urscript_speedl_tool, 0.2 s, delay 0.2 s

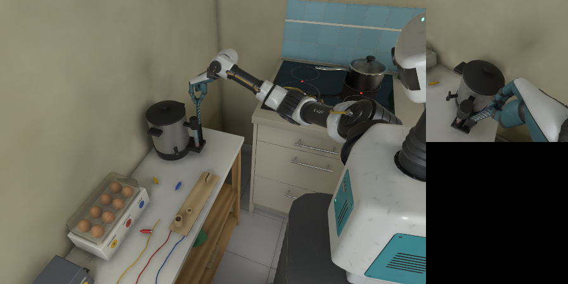R -105 675 970, -13 98 -12, -91 -7 40, 0, tips 15 39 124, 24 53 126, 7 54 125, -10 43 56, -22 41 51. Base. Camera 945, -4 69 72, 100 6 0

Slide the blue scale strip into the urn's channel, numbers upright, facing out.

speedl(in_tool([0.026, 0.000, 0.003, 0.00, -0.20, -0.02]), a=5)
rq_move(255)
set_thumb([0.000, 0.000, 0.000])
set_index([0.000, 0.000, 0.000])
set_middle([0.000, 0.000, 0.000])
set_ring([0.000, 0.000, 0.000])
set_little([0.000, 0.000, 0.000])
set_base([0.000, 0.000, 0.00])
